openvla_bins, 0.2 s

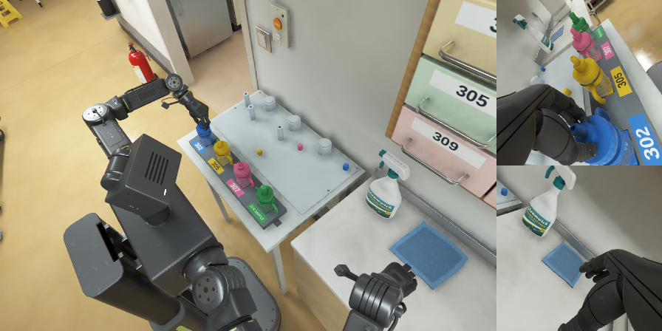R 314 272 703, 14 58 80, 79 -56 26, 81, tips 13 -10 103, 18 89 104, 3 90 105, -11 90 102, -24 88 86. L -189 -168 1259, 15 57 80, -83 -37 42, 21, tips 12 -19 105, 20 -52 106, 5 -51 106, -9 -36 47, -18 -35 42. Base. Camera 1009, -15 -58 -80

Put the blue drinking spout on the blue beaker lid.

128 128 128 128 128 128 255 128 128 128 128 128 128 128 128 128 128 128 128 128 128 128 128 128 128 128 128 128 70 128 132 128 128 126 128 128 125 129 128 128 128 128 128 128 128 128 128
